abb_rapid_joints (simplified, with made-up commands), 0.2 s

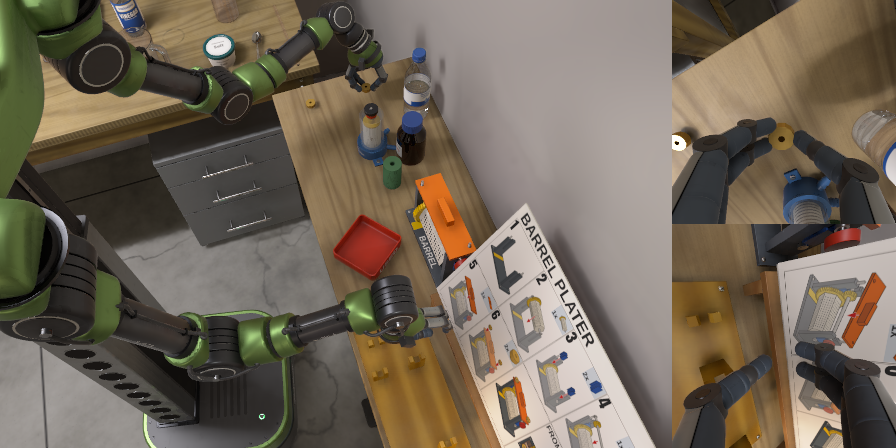R joints -3 16 94 0 -110 -7, 647 -173 122, 63 12 -77, 75 14 64, 23, tips 0 -21 145, 12 20 146, -12 19 147. L joints 38 29 65 36 -74 116, 591 545 60, 1 0 -100, 93 -36 1, 17, tips 0 17 145, 12 -16 147, -12 -18 147. Torso joints 787. Base. Camera 492 -590 1356, -2 49 -87, 99 -9 -7
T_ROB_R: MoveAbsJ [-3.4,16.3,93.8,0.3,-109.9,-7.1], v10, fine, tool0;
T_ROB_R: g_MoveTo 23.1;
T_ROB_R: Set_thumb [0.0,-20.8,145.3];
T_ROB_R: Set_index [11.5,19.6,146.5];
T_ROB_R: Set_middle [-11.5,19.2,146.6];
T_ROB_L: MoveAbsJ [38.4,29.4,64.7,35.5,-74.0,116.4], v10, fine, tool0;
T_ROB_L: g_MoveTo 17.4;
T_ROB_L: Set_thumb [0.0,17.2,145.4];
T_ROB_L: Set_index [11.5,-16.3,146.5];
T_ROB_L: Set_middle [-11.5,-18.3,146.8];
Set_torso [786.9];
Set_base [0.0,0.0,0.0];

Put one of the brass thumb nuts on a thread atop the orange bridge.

T_ROB_R: g_MoveTo 23.3;
T_ROB_R: Set_thumb [0.0,-21.4,145.8];
T_ROB_R: Set_index [11.5,20.1,147.0];
T_ROB_R: Set_middle [-11.5,19.2,146.5];
T_ROB_L: MoveAbsJ [36.1,27.6,77.8,33.2,-81.9,125.3], v300, fine, tool0;
T_ROB_L: g_MoveTo 2.4;
T_ROB_L: Set_thumb [0.0,9.8,142.7];
T_ROB_L: Set_index [11.5,-10.3,144.5];
T_ROB_L: Set_middle [-11.5,-10.3,144.8];
Set_base [-0.2,-0.2,0.0];
